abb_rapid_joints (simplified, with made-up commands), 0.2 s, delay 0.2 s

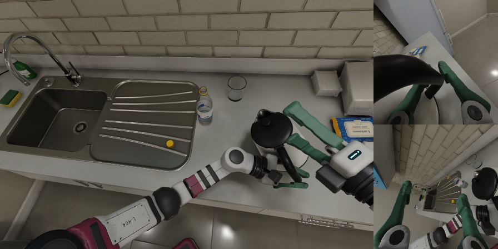R joints 76 2 41 -99 72 15, 579 140 392, 11 97 -23, 21 -25 -95, 100. L joints 37 9 48 -90 47 -101, 640 50 127, 61 -77 -20, -79 -57 -23, 13. Torso joints 839. Camera 333 88 741, 21 47 -86, 81 -58 -12
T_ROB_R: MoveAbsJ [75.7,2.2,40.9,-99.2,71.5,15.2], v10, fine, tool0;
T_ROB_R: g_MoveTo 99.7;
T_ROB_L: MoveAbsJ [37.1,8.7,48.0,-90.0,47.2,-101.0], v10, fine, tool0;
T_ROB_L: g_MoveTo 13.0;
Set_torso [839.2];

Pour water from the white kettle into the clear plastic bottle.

T_ROB_R: MoveAbsJ [75.5,2.3,41.4,-99.3,71.6,15.4], v10, fine, tool0;
T_ROB_R: g_MoveTo 100.0;
T_ROB_L: MoveAbsJ [37.5,8.7,47.3,-90.3,47.6,-101.7], v20, fine, tool0;
T_ROB_L: g_MoveTo 0.9;
